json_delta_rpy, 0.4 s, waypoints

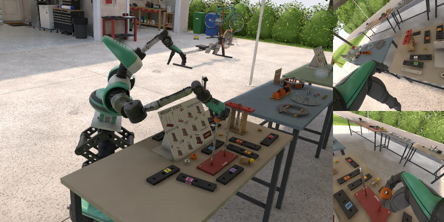R 587 -497 307, 17 37 -91, 92 -39 1, 28, tips 16 25 124, 24 68 125, 7 68 125, -10 43 56, -22 42 51. L 458 232 417, 0 0 -100, -100 0 0, 96, tips 15 12 123, 21 -106 124, 4 -106 125, -13 -107 122, -28 -104 102. Base. Camera 144 -1925 907, 11 92 -37, 99 -10 5

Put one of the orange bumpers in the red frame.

{"right": {"position": {"x": -0.6, "y": 0.3, "z": -27.9}, "grip": 0.14, "thumb": {"thumb_x": 0.1, "thumb_y": 11.0, "thumb_z": -2.0}, "index": {"index_x": -1.3, "index_y": -5.2, "index_z": -1.3}, "middle": {"middle_x": -0.3, "middle_y": -4.9, "middle_z": -1.9}, "ring": {"ring_x": -0.1, "ring_y": 0.1, "ring_z": -0.1}, "little": {"little_x": 0.3, "little_y": 0.1, "little_z": 0.0}}, "left": {"position": {"x": 0.1, "y": -0.2, "z": 0.0}}, "base": {"forward": 0.1, "left": 0.0, "turn_left": 0.0}}
